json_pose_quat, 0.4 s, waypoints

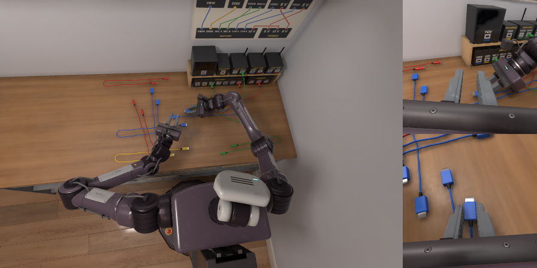R 598 7 27, 13 69 -71, 98 -19 0, 19. L 501 103 186, 91 -36 -21, -37 -93 0, 21. Base. Camera 83 142 1149, 31 -16 -94, -12 -99 12
{"right": {"position": [0.598, 0.007, 0.027], "rotation": [0.245, -0.712, -0.589, -0.294], "gripper": 0.019}, "left": {"position": [0.501, 0.103, 0.186], "rotation": [0.119, 0.763, -0.147, 0.619], "gripper": 0.021}, "base": [0.000, 0.000, 0.000]}

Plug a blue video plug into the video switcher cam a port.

{"right": {"position": [0.603, -0.015, 0.065], "rotation": [0.212, -0.769, -0.513, -0.316], "gripper": 0.000}, "left": {"position": [0.500, 0.102, 0.186], "rotation": [0.120, 0.764, -0.144, 0.617]}, "base": [0.000, 0.000, 0.001]}
